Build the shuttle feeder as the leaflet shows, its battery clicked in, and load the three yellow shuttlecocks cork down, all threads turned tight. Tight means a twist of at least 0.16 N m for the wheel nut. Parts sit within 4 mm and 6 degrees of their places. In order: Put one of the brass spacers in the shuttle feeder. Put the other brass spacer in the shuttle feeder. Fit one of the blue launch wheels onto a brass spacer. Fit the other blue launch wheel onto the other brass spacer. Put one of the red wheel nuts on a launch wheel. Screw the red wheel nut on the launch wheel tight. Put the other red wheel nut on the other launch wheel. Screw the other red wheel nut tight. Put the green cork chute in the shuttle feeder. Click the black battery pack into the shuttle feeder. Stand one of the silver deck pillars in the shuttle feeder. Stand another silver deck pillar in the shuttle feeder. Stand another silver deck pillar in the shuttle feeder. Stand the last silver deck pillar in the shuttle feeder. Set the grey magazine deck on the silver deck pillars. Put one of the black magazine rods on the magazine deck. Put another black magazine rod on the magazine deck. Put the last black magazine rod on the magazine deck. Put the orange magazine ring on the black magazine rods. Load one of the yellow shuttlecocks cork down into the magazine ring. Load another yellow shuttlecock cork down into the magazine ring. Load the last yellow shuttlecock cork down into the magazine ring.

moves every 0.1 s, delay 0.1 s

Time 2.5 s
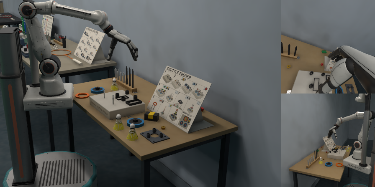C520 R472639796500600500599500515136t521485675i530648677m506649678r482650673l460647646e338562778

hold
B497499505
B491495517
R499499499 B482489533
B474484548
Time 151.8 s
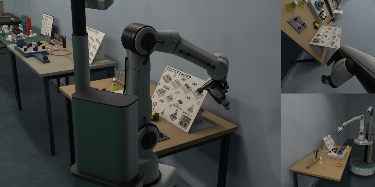C520 R601655640550585518466500594028t522532677i521601678m509562606r486557594l469556585e508559541

B512425560
B512427559
B512428558
B511429557
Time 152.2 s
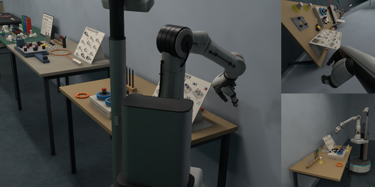C520 R610655647546585526451500587028t522532677i521601678m509562606r486557594l469556585e530559536

B511430557
B511432556
B510434553
B509435552
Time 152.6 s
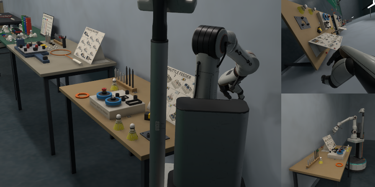C520 R618655658541585534436500576028t522532677i521601678m509562606r486557594l469556585e565559534

B509439549
B509442547
B508445545
B507449541
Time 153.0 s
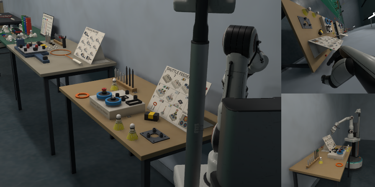C520 R624655667535585539425500566028t522532677i521601678m509562606r486557594l469556585e588559536

B507452539
B506456535
B505461532
B505466528
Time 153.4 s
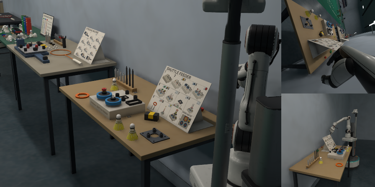C520 R627655674531585543418500558028t522532677i521601678m509562606r486557594l469556585e606559540

B504470524
B503475520
B502480516
B502485512
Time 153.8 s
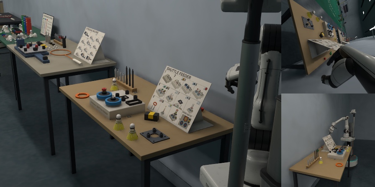C520 R628655678528585545415500553028t522532677i521601678m509562606r486557594l469556585e614559543

B501490508
hold
hold
hold
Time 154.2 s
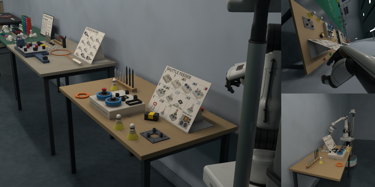C520 R628655679527585545414500551028t522532677i521601678m509562606r486557594l469556585e618559545

hold
hold
R499502505
R497506512
R496512522499499501500
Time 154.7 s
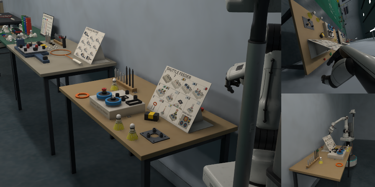C520 R628655680527585545414500551028t522532677i521601678m509562606r486557594l469556585e618559545

R496516530499499502500
R497519536500498502500
R497520537
R497520538501497501500
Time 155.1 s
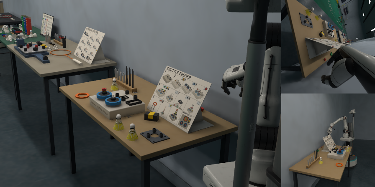C520 R626663695525586544413500550028t522532677i521601678m509562606r486557594l469556585e622561565

R495518539501497501500
R493517539501497501500
R490516538502497500500
R487515538502497500500
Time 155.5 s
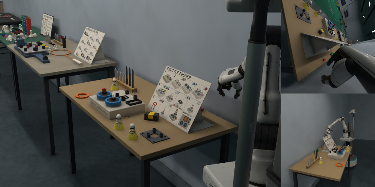C520 R623672712522587544411499546028t522532677i521601678m509562606r486557594l469556585e625568583

R485515538502498500500
R483515537502498500500
R481515536
R480515536502498500500
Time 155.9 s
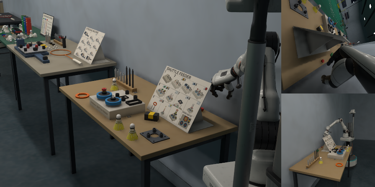C520 R616679729521587545410500544028t522532677i521601678m509562606r486557594l469556585e624578598

R480515535
R478515535503499500500
R477516534503499499500
R477516533
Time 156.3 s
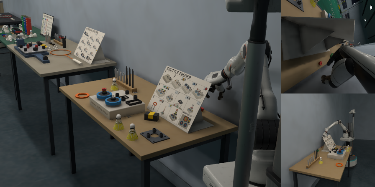C520 R607687744521586546409500542028t522532677i521601678m509562606r486557594l469556585e621590611

R478516532502499500500
R480516529502499500500
R483515524
R488511516503500500500
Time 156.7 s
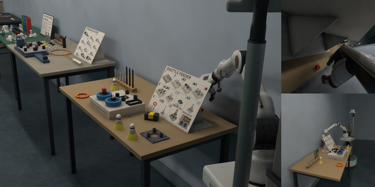C520 R598695757522586546409501541028t522532677i521601678m509562606r486557594l469556585e617604621

R494506509
R499501503
hold
hold
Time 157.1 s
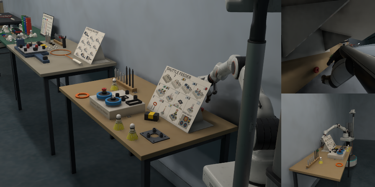C520 R595698761522585548409500541028t522532677i521601678m509562606r486557594l469556585e616606623

hold
hold
hold
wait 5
R501501499
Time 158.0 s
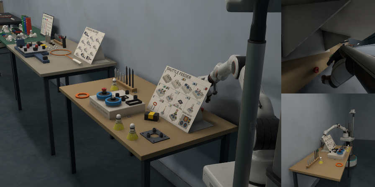C520 R596697761522585548409500541028t522532677i521601678m509562606r486557594l469556585e616606623

R501505499
R501512498
R501517498
R501521498
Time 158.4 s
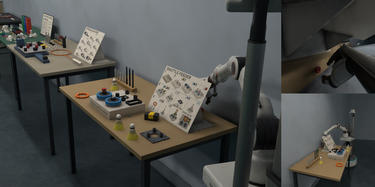C520 R596701761522585548409500541028t522532677i521601678m509562606r486557594l469556585e616607623

R501521499500501500500
R501518499
R500515499t500503500i500496500
R500509499t500509500i500491500
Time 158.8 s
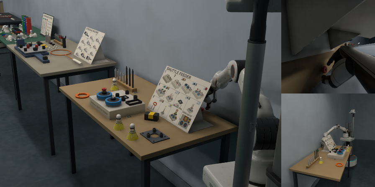C520 R596711761522585547409500542027t522533677i521601678m509562606r486557594l469556585e616612625

R500504499t500512500i501487500
R500501499t500512500i501487500
Rt500501499i500497499
Rt500503498i500495498m500500498r500500498l501500498
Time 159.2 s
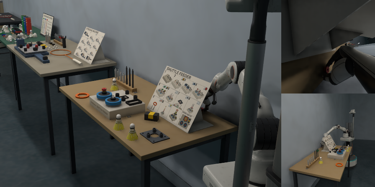C520 R596712761522585548409500542012t521543677i522590679m509562606r486557594l469556585e616613626

Rt501507497i501493497m500499495r500500496l501501496
Rm500499495r500500496
Rm500500495r500500496l501501496
Rm500500495r500500496l501501497
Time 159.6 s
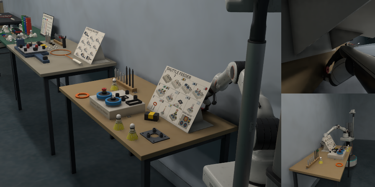C520 R596713761522585548409500542011t522543676i522589678m509561600r486557590l470557581e616613626

Rt500506499r500500496l501501497
Rm500500496r500501496l500501497
Rm500500496r500501496l500500497
R500498499m500500496r500501496l500501497
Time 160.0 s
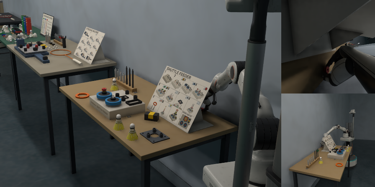C520 R596713761522585548409500542011t522542676i522589678m509562595r486558585l470558576e616613626

R500495499m500500496r500501496l500501497
R500491498
R502485495499500500500m500501497r499501497l500501498
R506482491498502501500
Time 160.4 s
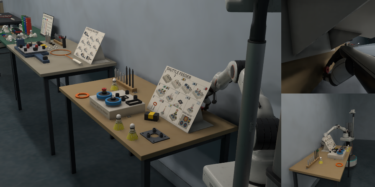C520 R596709760522585547409500542011t522543676i522589678m509562591r486559581l469559573e617610625

R512481484495505502500m500502498r499502499
R517482475493508503500
R521480468491511503500
R523478463490514501500
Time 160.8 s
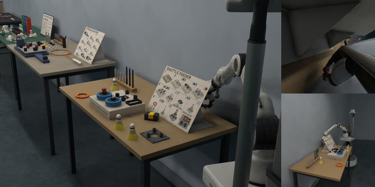C520 R603702750523590537414501552012t521543676i522589678m509564589r485560580l469560573e619599618

R523475462490516499500
R521473463491516498500
R520472464492517498500
R519471463493518497500
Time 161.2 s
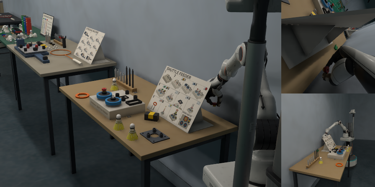C520 R613691733531593520429508570012t521543676i522589678m509564589r485560580l469560573e619584606

R517470463495518496500
R516470463496518496500
R515471462497518496500
R514471461498518496500
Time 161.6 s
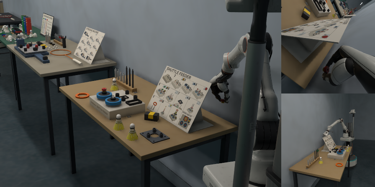C520 R621679717538592507451514586012t521543676i522589678m509564589r485560580l469560573e618572591

R512472460499518495500
R511473460499518495500
R509476459500518495500
R508478457501518495500
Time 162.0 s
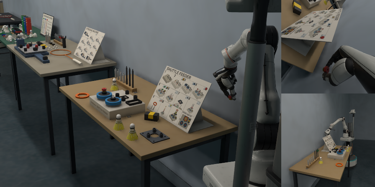C520 R626668699543590497476514596012t521543676i522589678m509564589r485560580l469560573e616564575

R506481456502518495500
R504484454503518494500
R501490453504518494500
R499495453504518494500
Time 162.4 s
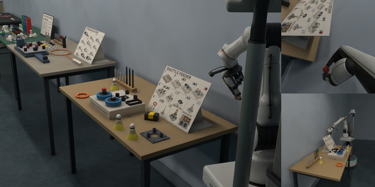C520 R629662682546588492499510600012t521543676i522589678m509564589r485560580l469560573e616561562

R497503455503517494500
R495508461503515494500t501507499i500495499r500501499
R495510471502511495500
R497508483501507497500
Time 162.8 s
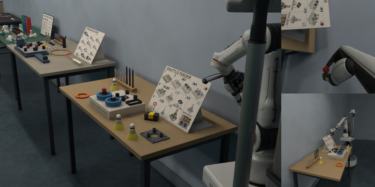C520 R627663663550586487524500597012t522543676i522589678m509564589r486561580l469560572e616559549

R499506492
hold
R500500500499501500500
hold
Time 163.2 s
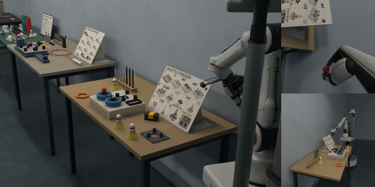C520 R627665661551585486527500596012t522543676i522590678m509564589r486561579l469560572e616559549

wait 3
R500500499
hold
hold
R501500500
hold
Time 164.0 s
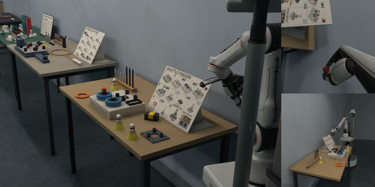C520 R627665661551585485527500596012t522543676i522590678m509564589r486561579l469560572e616559550

hold
B500501499
B499505496
B499510492
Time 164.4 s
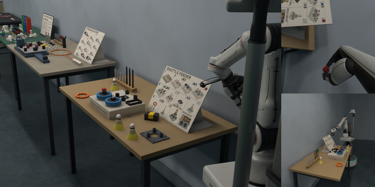C520 R627665661550585485528500596012t522544676i522590678m509564589r486561579l469560572e615559550

B498515488
B498520484
B497526480
B497530476
